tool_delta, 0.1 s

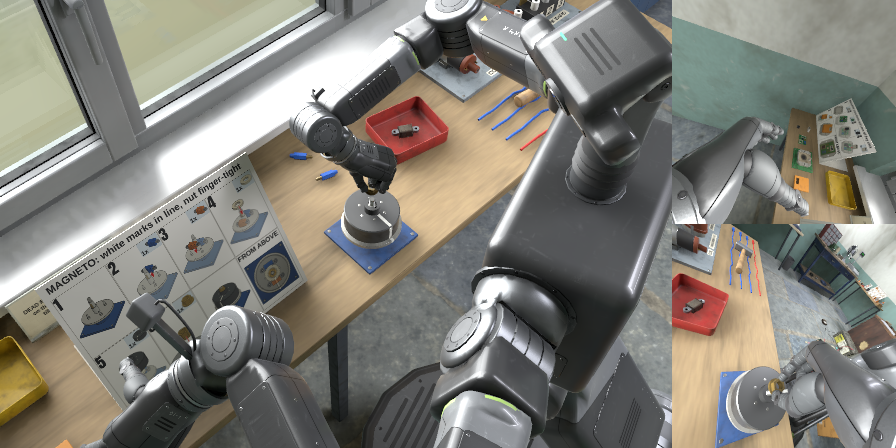R 53 1079 857, 0 100 0, 99 0 14, 6, tips 15 31 125, 17 59 126, 7 45 63, -10 42 56, -22 42 51. L -275 776 293, -66 65 38, 38 -14 91, 96, tips 15 12 123, 21 -106 124, 4 -106 125, -13 -107 122, -28 -104 102. Base. Camera 1237, -1 81 58, 100 2 0

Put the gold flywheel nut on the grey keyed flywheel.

R494500512500500491494t502519494i502482493m500500500r500500500l500500500 L500500500 B500500500
